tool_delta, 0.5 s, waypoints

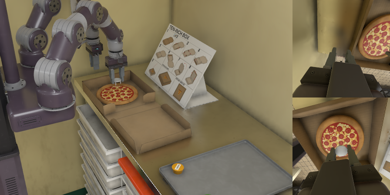R -144 811 1608, 0 100 0, 88 0 47, 39. L -266 797 1737, 0 100 -1, 48 -1 -88, 33. Base. Camera 1788, 0 49 87, 100 0 0

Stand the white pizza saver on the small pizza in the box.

R499497542500500500496 L500500500 B500500500
